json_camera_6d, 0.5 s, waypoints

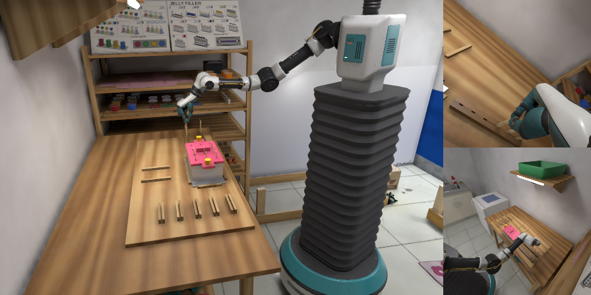R -182 -139 1552, 1 92 40, -98 9 -18, 0, tips 15 38 124, 17 50 125, 6 43 70, -9 40 62, -21 40 56. Base. Camera 630, -2 -92 -39
{"arm": {"position": [-0.182, -0.139, 1.552], "rotation": [0.199, 0.386, -0.901, -0.980, 0.087, -0.179], "gripper": 0.000, "thumb": [0.015, 0.038, 0.124], "index": [0.017, 0.050, 0.125], "middle": [0.006, 0.043, 0.070], "ring": [-0.009, 0.040, 0.062], "little": [-0.021, 0.040, 0.056]}, "base": [0.000, 0.000, 0.000]}

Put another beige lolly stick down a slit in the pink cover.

{"arm": {"position": [-0.156, -0.168, 1.458], "rotation": [0.200, 0.385, -0.901, -0.980, 0.090, -0.179], "gripper": 0.001, "thumb": [0.016, 0.048, 0.121], "index": [0.018, 0.047, 0.123], "middle": [0.006, 0.043, 0.065], "ring": [-0.009, 0.041, 0.058], "little": [-0.021, 0.041, 0.053]}, "base": [0.000, 0.000, 0.000]}
